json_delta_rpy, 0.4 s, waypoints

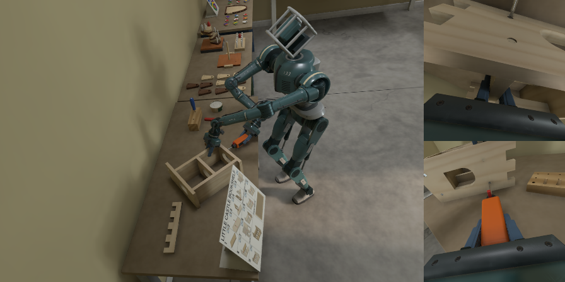R 438 14 33, 88 18 -43, 20 -98 1, 42. L 696 68 106, 49 10 -86, -21 98 0, 18. Base. Camera 987 1311 1386, -19 -71 -68, -90 41 -17

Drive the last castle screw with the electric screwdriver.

{"right": {"position": {"x": 7.9, "y": 0.8, "z": 0.9}, "rotation": {"roll": 0.4, "pitch": -0.3, "yaw": 0.0}, "grip": 0.29}, "left": {"position": {"x": -4.6, "y": -1.4, "z": -1.9}, "rotation": {"roll": -0.1, "pitch": 0.1, "yaw": 0.2}, "grip": 0.00}, "base": {"forward": -0.1, "left": 0.1, "turn_left": 0.0}}
